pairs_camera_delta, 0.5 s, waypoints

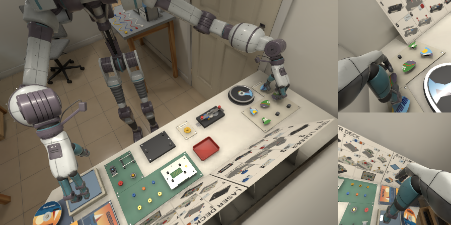R -278 199 589, 11 60 79, 21 76 -61, 119, tips 21 -14 152, 30 130 154, 6 130 155. L 590 -107 1024, 9 62 78, -38 -71 60, 28, tips 24 -25 133, 25 -91 135, 8 -54 93. Base. Camera 849, -11 -60 -79

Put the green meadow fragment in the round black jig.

R: position x=+0 y=+0 z=+0 | L: position x=+26 y=+7 z=-3 rotation rx=-2.6 ry=-12.3 rz=-18.4 grip=+1 thumb thumb_x=+0 thumb_y=+0 thumb_z=+0 index index_x=+0 index_y=+0 index_z=+0 middle middle_x=+0 middle_y=+0 middle_z=+0 | base forward=+0 left=+0 turn_left=+0.0
